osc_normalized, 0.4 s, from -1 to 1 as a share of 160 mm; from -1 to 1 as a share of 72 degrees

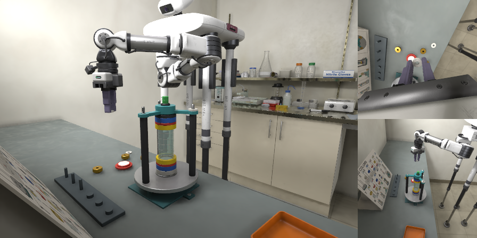R 673 108 191, 0 0 -100, -90 -44 0, 22. Base. Camera 1077 737 302, -76 -61 -20, -63 78 0

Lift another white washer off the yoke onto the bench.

[-0.042, -0.144, -0.629, 0.000, 0.000, 0.000, 0.75, 0.000, 0.000, 0.000]
